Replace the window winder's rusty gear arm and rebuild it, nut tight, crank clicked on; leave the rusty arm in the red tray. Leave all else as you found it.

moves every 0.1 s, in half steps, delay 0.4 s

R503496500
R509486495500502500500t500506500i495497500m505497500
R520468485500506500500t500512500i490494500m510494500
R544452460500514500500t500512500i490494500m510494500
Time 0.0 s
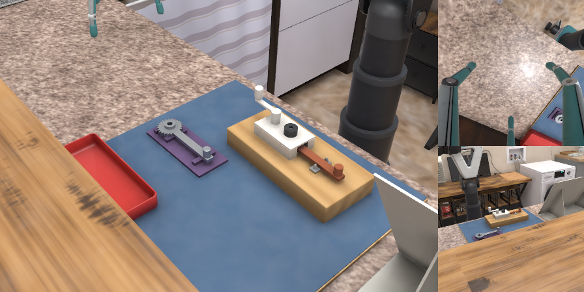C541 R438625511500600500563500422175t500404700i583548700m417548700e478553594

R573446433500526500500t500511500i491495500m509495500
R599454410500534500500t500511500i490495500m510495500
R613464395500540500500t500511500i491495500m509495500
R618474392500542500500t500511500i491495500m509495500
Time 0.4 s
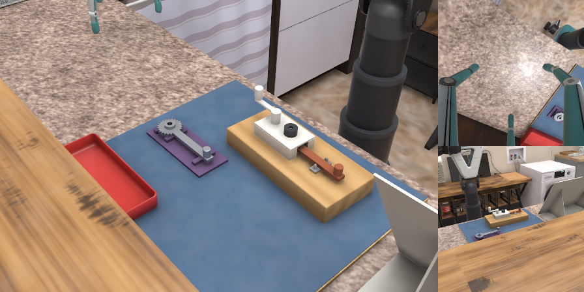C541 R441621509500600500560500420156t500416700i573542700m427542700e477553593

R619482390500542500500t500511500i491494500m509494500e457524406
R620488388500542500500t500511500i491494500m509494500
R620492388501542498500t500511500i490494500m510494500
R620494388498544499500t500511500i490495500m510495500e465510379
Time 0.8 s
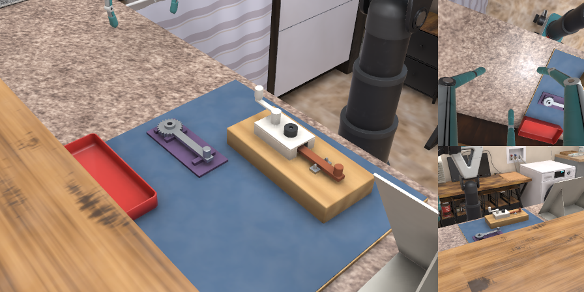C541 R458615493500600500542500409129t500430700i562536700m438536700e471556582

R621498391498544499500t500511500i490495500m510495500e471500371
R621498391498544499500t500512500i490494500m510494500e475478369
R621502391498544499500t500512500i490494500m510494500e483480362
R619502390498544499500t500512500i490494500m510494500e492476357
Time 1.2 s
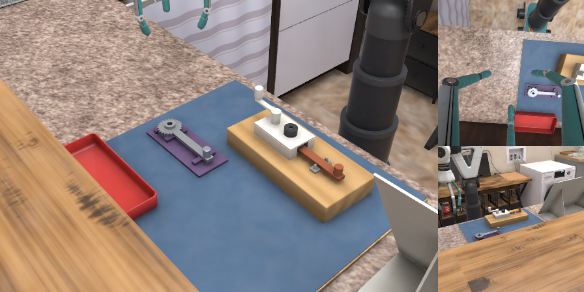C541 R477613474500600500519501402099t500445700i549528700m451528700e463561561

R619504390498542499500t500512500i489494500m511494500e502474354
R619506390498542499500t500513500i489494500m511494500e513480353
R619508393498542499500t500513500i489494500m511494500
R605510404498538499500t500506500i489493500m511494500
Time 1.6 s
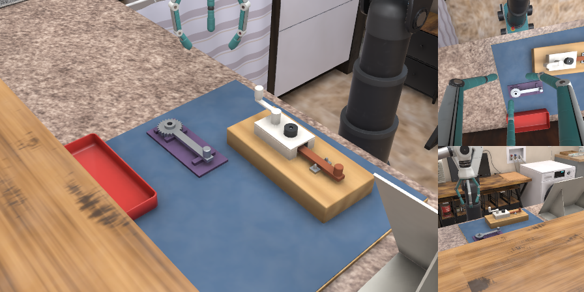C541 R499614453499600500490500401065t500463700i535520700m465520700e460557536

R585510424498530499500t500505500i495497500m505497500
R555508452500520500500t500502500
R531504476t500511497i489494496m511494496
Rt500502499i498499499m502499499
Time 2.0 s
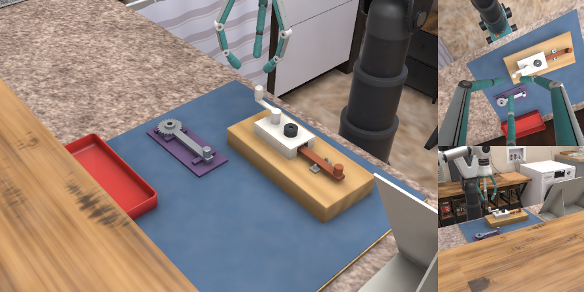C541 R516615437500600501469500405037t500477700i522513700m478513700e463555510

Rt500498501i500500501m500500501
R502498501497500500500i504502502m496502502
hold
R503498500
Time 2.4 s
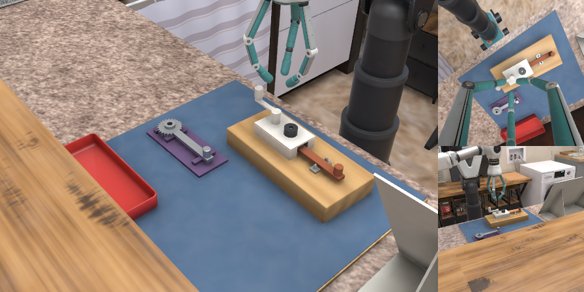C541 R523616431500600501461501408019t500484698i514508698m486508698e467556501

R503504500
R499524494
R495546491500502500500
R495560493
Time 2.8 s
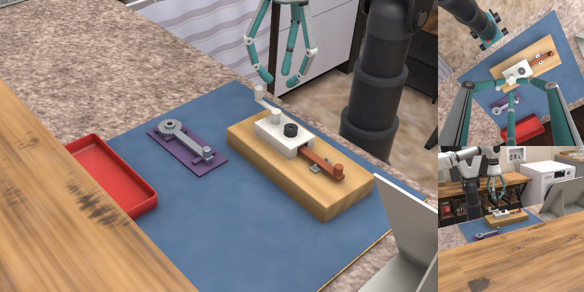C541 R523616431500600500461500408028t500479700i518510700m482510700e466556502

R498560496
R501556498
R503554500
R503550500
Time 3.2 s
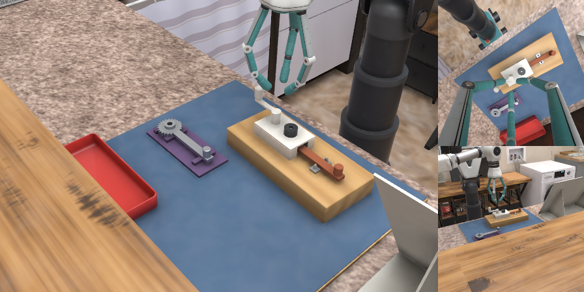C541 R522624430500600500460500408028t500479700i518510700m482510700e467560502

R504544501
R503528500
hold
R503502500
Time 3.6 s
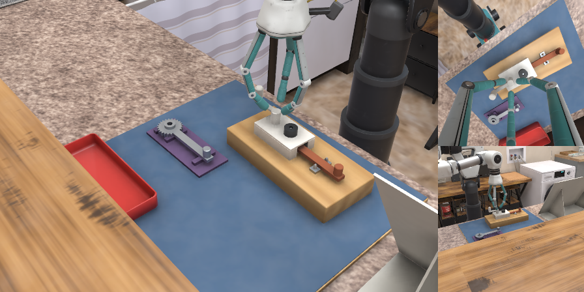C541 R522632430500600500460500408028t500479700i518510700m482510700e468566503

hold
hold
hold
hold
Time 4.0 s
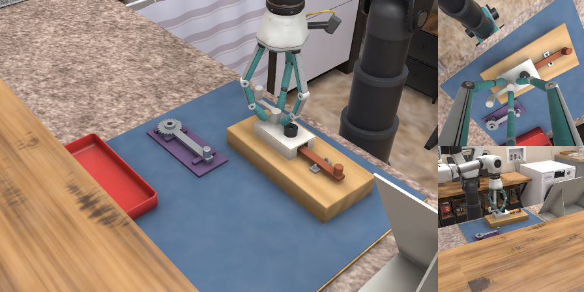C541 R522636430500600500460500408028t500479700i517510699m482510700e468568504

R506498499i501501500
R506496499
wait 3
Rt500505499i498498500m503498500
Rt500506499i496498500m504497500
Rt500506500i496498500m504497500
Rt500504500i496498500m504497500
Rt500499500i496498500m505498500
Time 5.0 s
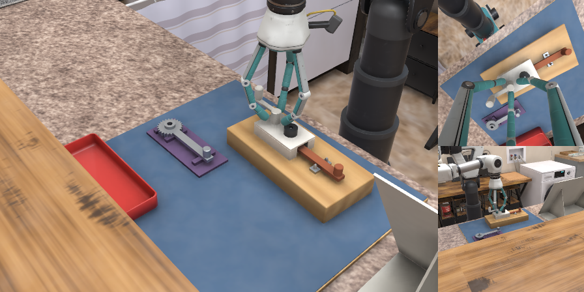C541 R522636430500600500460500408027t500481700i517510699m483510700e468568504

Rt500499500i496498501m501500500
Ri496498500m500500499
Rt500502499i499499499m503498498
Rt500510497i489493495m514492495
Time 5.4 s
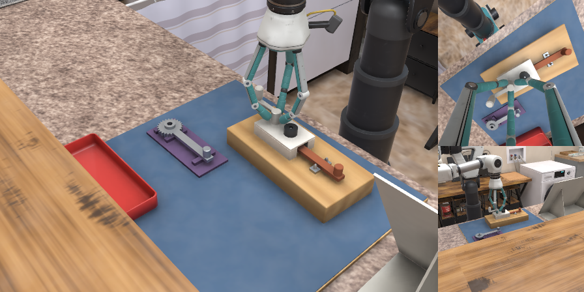C541 R522636430500600500460500408017t500485700i512507699m487508700e468568504

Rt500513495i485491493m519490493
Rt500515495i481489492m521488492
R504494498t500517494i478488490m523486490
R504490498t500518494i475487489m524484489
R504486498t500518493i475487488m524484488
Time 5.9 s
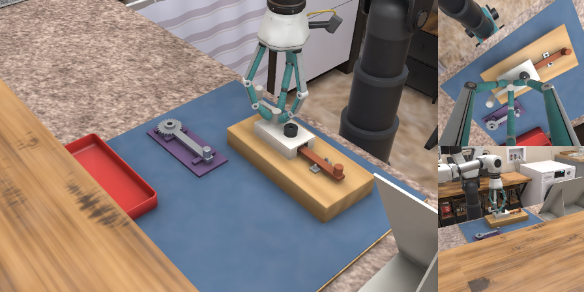C541 R522636430500600500460500408013t500486699i510506699m489507699e468568504

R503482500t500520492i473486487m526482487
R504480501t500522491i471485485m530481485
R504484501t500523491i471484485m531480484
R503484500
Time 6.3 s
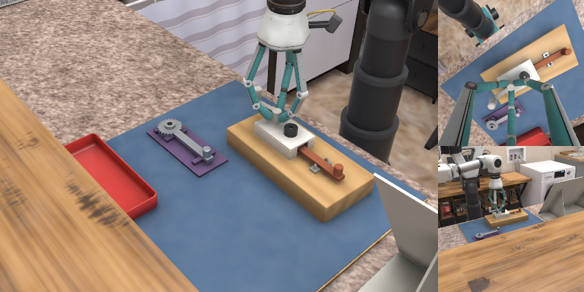C541 R522635430500600500460500408012t500487699i510505699m489507699e468567503

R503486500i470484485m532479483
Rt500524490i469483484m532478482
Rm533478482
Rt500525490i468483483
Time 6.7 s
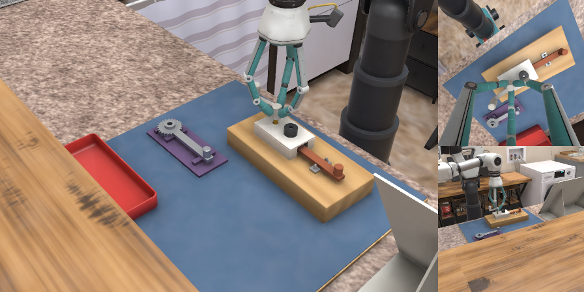C541 R522633430500600500460499408011t500487698i509505699m489507699e468566503

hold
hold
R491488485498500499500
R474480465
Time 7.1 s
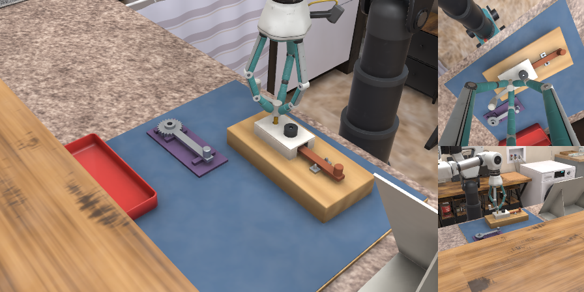C541 R522631430500600500460500408011t500488698i509505698m489507699e468565503

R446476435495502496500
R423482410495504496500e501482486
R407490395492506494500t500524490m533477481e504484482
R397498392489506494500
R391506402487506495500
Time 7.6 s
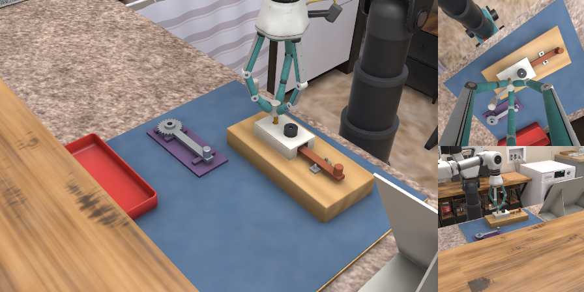C541 R518629425501600499460499408011t500488698i509505698m489507699e468564502

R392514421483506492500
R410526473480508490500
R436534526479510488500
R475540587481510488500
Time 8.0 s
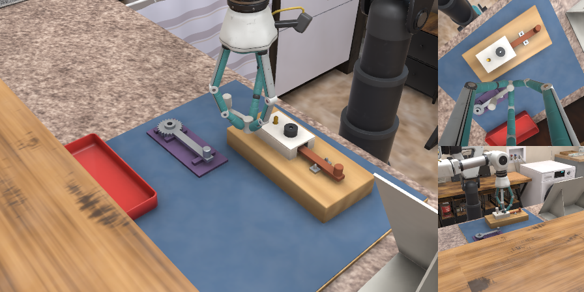C541 R502628407505600494457497410011t500487698i508505698m489507699e469562498

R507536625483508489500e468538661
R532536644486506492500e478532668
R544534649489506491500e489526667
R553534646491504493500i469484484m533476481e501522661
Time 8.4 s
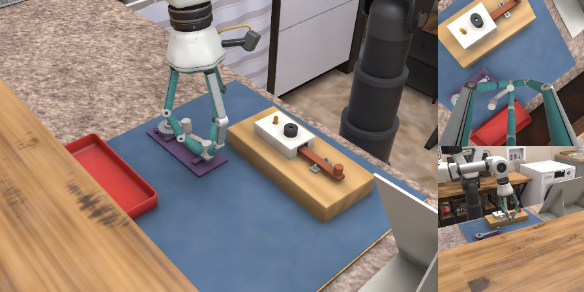C541 R489633405510598485453491412011t500487698i508505698m489507699e466567510

R556534643492504491500e512516657
R555534634493504492500
R549534622493504492500
R536540587
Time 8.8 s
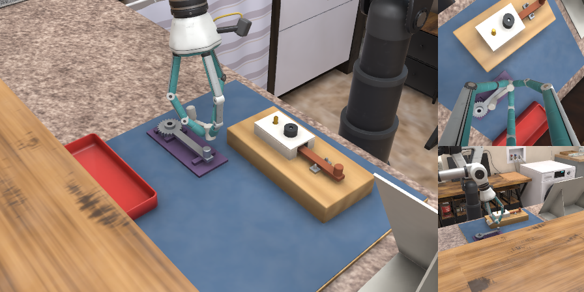C541 R494639428514596476449486415011t500487698i508505698m489507699e463573538

R523544551497502495500
R513540515
R508530499
R507516495
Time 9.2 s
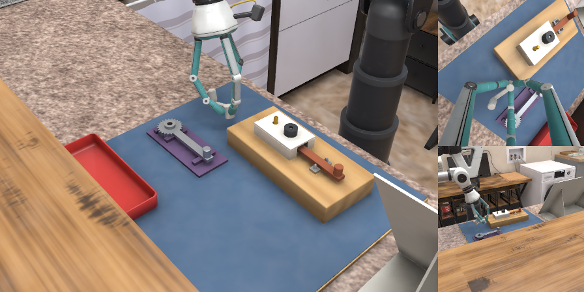C541 R502645450517594470446484417011t500487698i508506698m489507699e467574561

hold
hold
hold
R503500500499498502500t500518493i477487489m526482486
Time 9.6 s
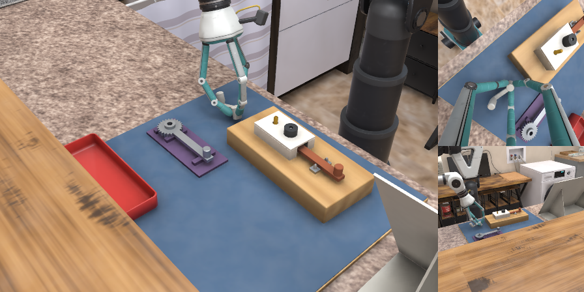C541 R504652453519593469445484418011t500487698i508506698m489507699e469577563

R503498500499496502500t500506498i492496497m509494496
Rt500499500i500501500m499500500
R502496501t500499500i501501500m499501500
R502494501t500499500i501501500m499500500
R500488503t500498500i502501500m499501500
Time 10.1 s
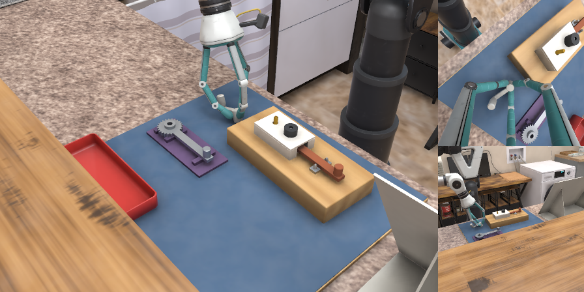C541 R504652453519593469445484418012t500487698i509505699m489507699e469577564

R498472509t500494500i506503500m495503500
R495456509502502501500t500492500i508504500m494503499
R501444496507514498500t500495501m495502500
R511442473514532495500i504502500m498501500
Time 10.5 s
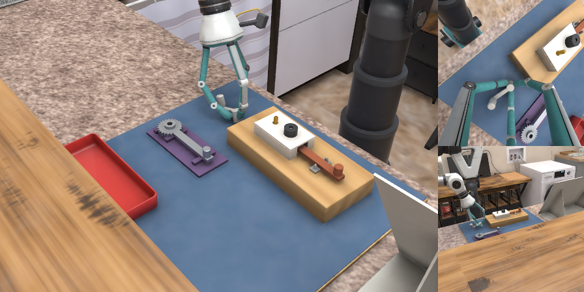C541 R504652453519593469447484417017t500485699i510507699m486508700e469577564

R525444438523554493500e475498399
R538446413529570492500e475504353
R549450399533582493500
R557454398532588495500
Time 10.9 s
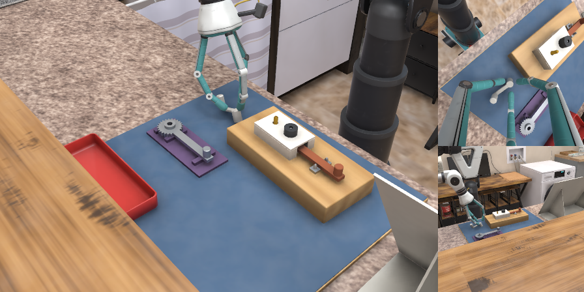C541 R504644453518594471441487421032t500477699i519511699m480511699e467574562

R567458405532594497500
R571462413530596501500
R579470422528596504500
R579478432525592507500
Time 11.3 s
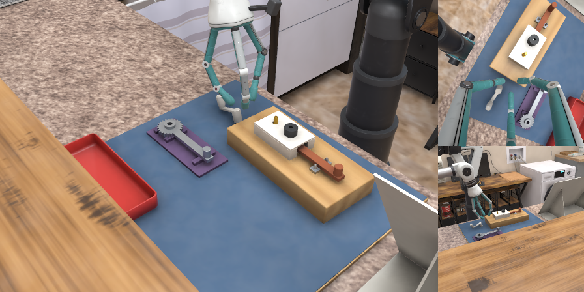C541 R510636439512598481412501452033t500477699i520512699m480511699e464575534

R571494449519578508500e544500385
R554506466512558507500
R531510483506534505500
hold
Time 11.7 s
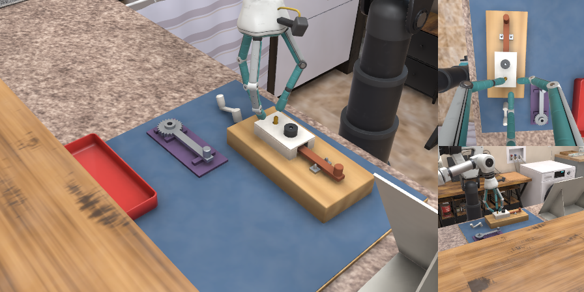C541 R520631427505600492400505499033t500477699i520512699m480511699e470576505

hold
R503498500
hold
hold
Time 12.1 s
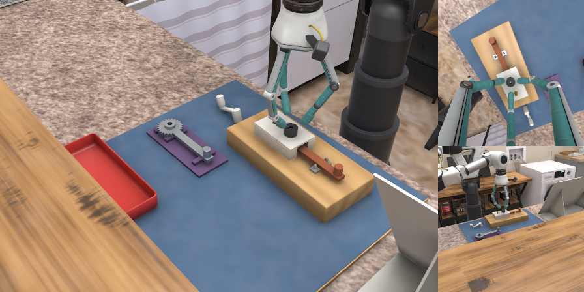C541 R528632422500600500405500531033t500477699i520512699m480511699e475576495

hold
R502508501
R500518503
R500530503
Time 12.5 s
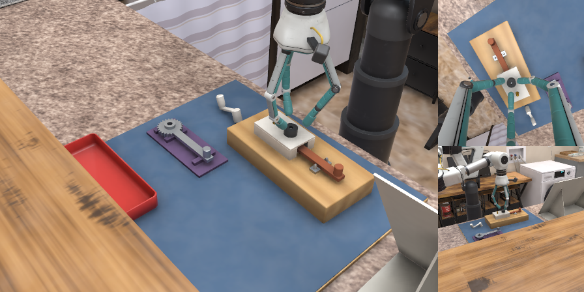C541 R528632422500600500405500532033t500477699i520512699m480511699e475576495

R502532501
R503526500
hold
hold
hold
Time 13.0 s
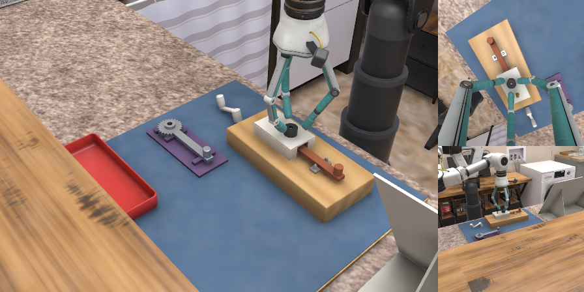C541 R528635422500600500405500532033t500477699i520512699m480511699e475578496

hold
Rt500505500i497498500m504498500
hold
Rt500505500i497498500m504498500
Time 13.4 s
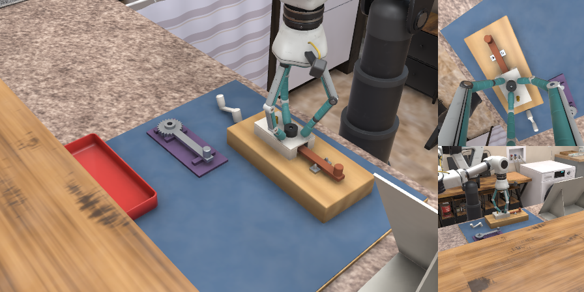C541 R528638422500600500405500532033t500477699i520512699m480511699e476579496

Rt500505500i497498500m504498500
Rt500505500i497498500m504497500
Rt500501500i497498501m500499500
Rt500503498i497498499m504497498
Rt500509497i491495497m511494496
Rt500513496i486492494m516491494
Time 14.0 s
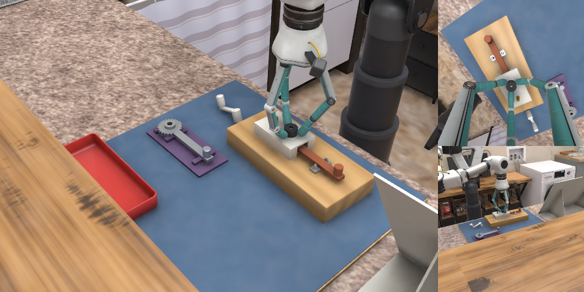C541 R528638422500600500405500532021t500484700i515509700m485509700e476579496

hold
R503498500500480500500
R503498500500448500500
R503496500502410501500m515491494
R503496500500382503500
R503498500500364503500e486460499
R502498501500358500500t500513495i485491494m518490493
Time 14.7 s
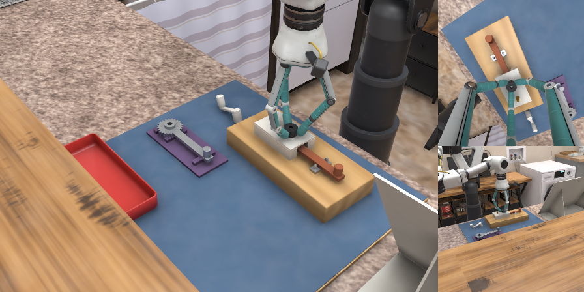C541 R528638422500600500403500522019t500486699i514508699m485508699e475579496

R502498501500356500500m519490493
R501496498500356500500
R501496498500354500500
R501496498502354501500
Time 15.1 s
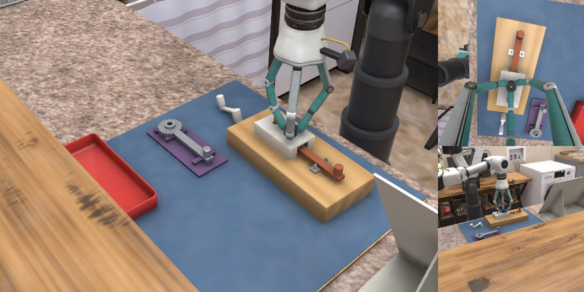C541 R528638422499600500412499452018t500486699i513508699m485508699e474573495

R502498497502354501500e491462495
R502496497502356501500
R504496498500356500500
R504496498500356500500
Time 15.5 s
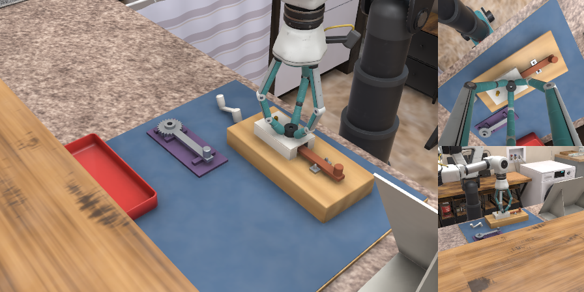C541 R528638422500600500488500401018t500485699i514508699m486508699e472568495

R504496498500354500500
R504498498500354500500
R505498497500354500500
R505496497500356500500e496470499
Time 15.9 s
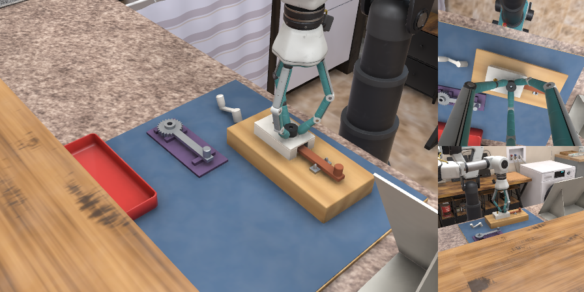C541 R528638422500600500557500418018t500485699i514507699m486508699e471562494

R507496498502356501500
R507496498502356501500
R506498499500354500500
R506498499500354500500
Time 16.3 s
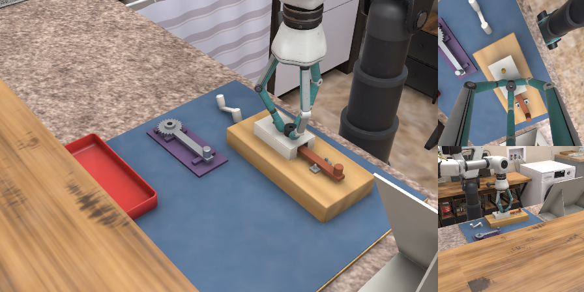C541 R527638422500600500599500488018t500485699i514507699m486508699e471558493

R506496499500354500500e496476502
R506496499500354500500
R506496499500356500500
R504498501500356500500
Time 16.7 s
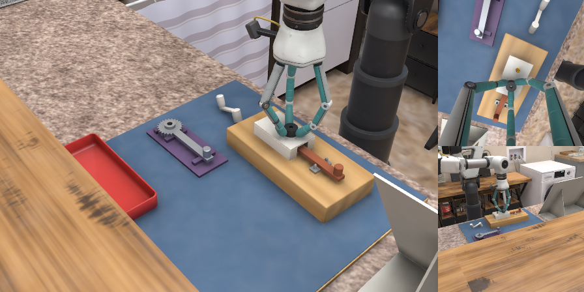C541 R527638422500600500575500566018t500485699i514507699m486508699e470554492

R506498502500362500500e500476497
R504498501500372500500
R504496501500402500500t500513496i483493494m517490493
R504496501500442500500
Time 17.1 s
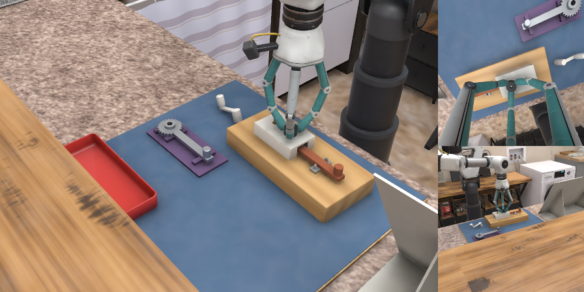C541 R527638422500600500501500600018t500485699i514507699m486508699e470550492

hold
hold
R504498501500498500500
hold
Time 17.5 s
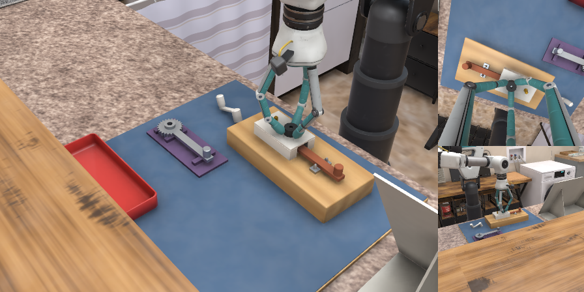C541 R528638422500600500443500582018t500486699i514508699m486508699e471547491

hold
R503498502500504500500t500509497i488494495m513492495
R503498502500512500500t500503499i496498498m504497498
R503498502500540500500t500499500i501500500m499500500
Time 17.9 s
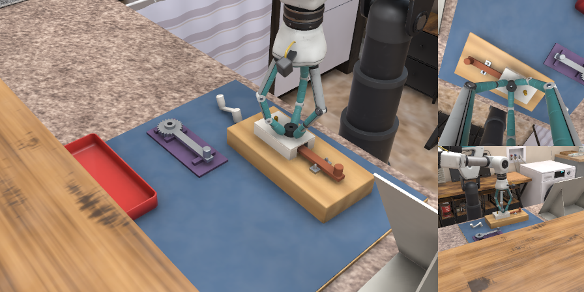C541 R528638422500600500440500580018t500486699i514508699m486508699e471547491

R504498501500574500500t500499500i501501500m499501500
R503498500500610500500t500499500i501502500m498501500
R503498500500632500500t500498500i500502500m498501500
R501498498500644500500t500497500i501502500m497501500
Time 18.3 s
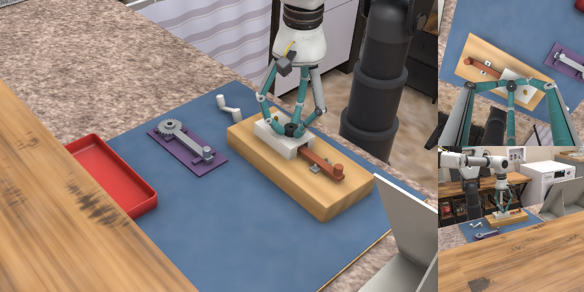C541 R528638422500600500445500584021t500484699i516508699m485509699e470548491

R503498500502646501500i501501500m498501500e498516506
R503498500500646500500
R503498500500646500500t500499500i501500500
R503500500500648500500t500498500m499500500e499520504
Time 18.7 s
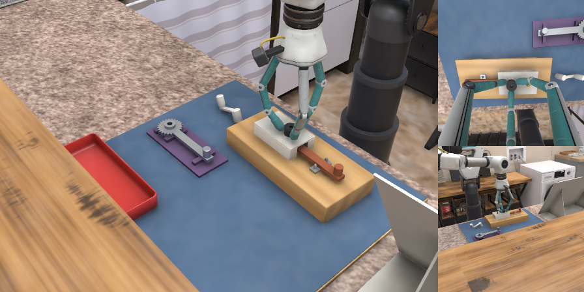C541 R528638422500600500511500599026t500481699i517510699m483510699e470551492

R503498500500648500500
R503498500502648501500
R503498500500648500500
R503498500500648500500e502522504
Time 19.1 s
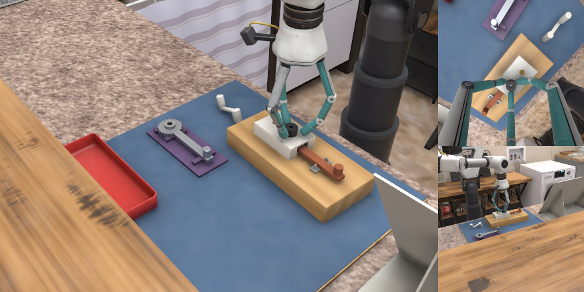C541 R528638422500600500582500557029t500479699i518511699m482511699e470554493

R503498500500648500500
R503498500500646500500
R506500499500646500500e501524506
R503500500500648500500
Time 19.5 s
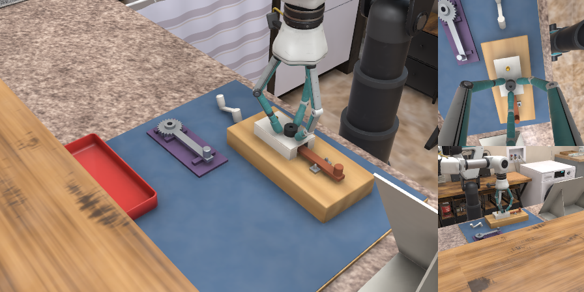C541 R528638422500600500597500475030t500478699i518511699m481511699e470558493

R503498500500648500500
R503498500500648500500e502522504
R503498500500646500500
R503498500500646500500
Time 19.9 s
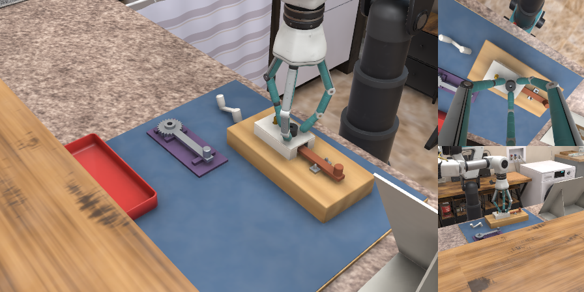C541 R528638422500600500545500411030t500478699i518511699m481511699e471561494

R503498500500648500500
R503498500500648500500
R503498500500648500500
R503498500499648502500e505530507
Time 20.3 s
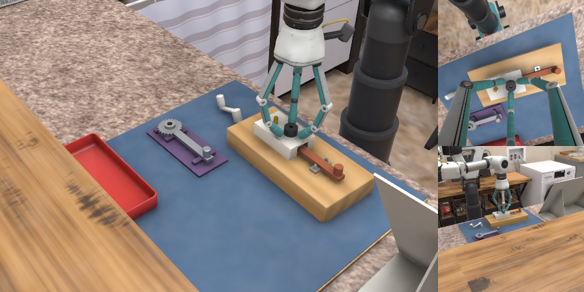C541 R528638422500600500462500408030t500478699i518511699m481511699e471565494

R503498500499646502500
R504500501499636502500
R503500500500618500500
R503498500500578500500
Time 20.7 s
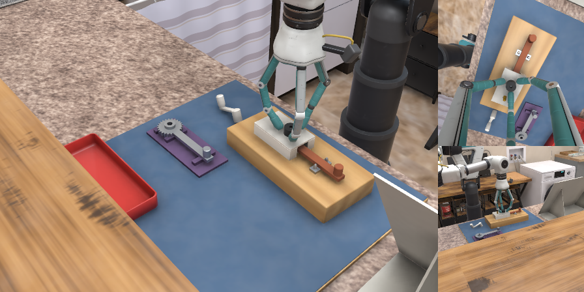C541 R528638422500600500405500469030t500478699i518511699m481511699e473571495

R503498500500540500500
hold
hold
hold
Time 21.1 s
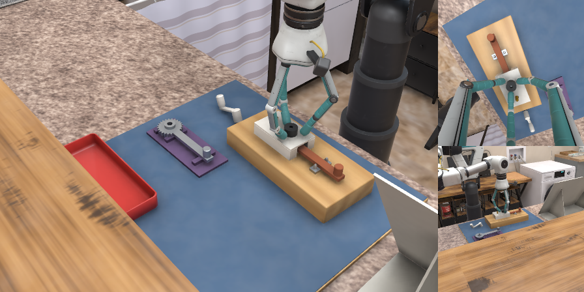C541 R528638422500600500407500537030t500478699i518511699m481511699e474576495

Rt500502500i498499500m502499500
Rt500504500i496498500m504498500
Rm504498500
Rt500504500i497498500m504498500
Rt500504500i496498500m501500500
